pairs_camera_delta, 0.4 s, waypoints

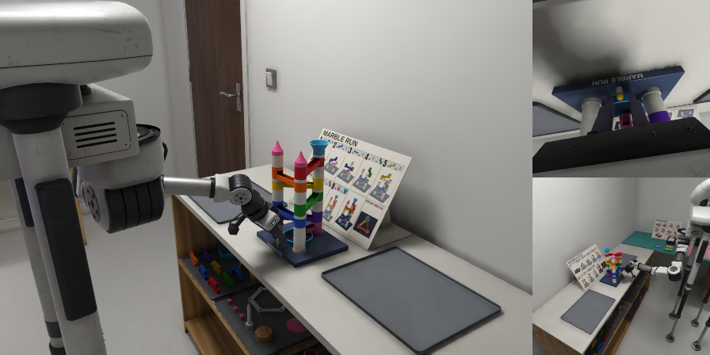R 37 175 1278, 48 64 60, -58 -28 77, 26. Base. Camera 662, -2 -94 -35

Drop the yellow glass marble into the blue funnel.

position x=+0 y=+0 z=+0 grip=-6 | base forward=+0 left=+0 turn_left=+0.0
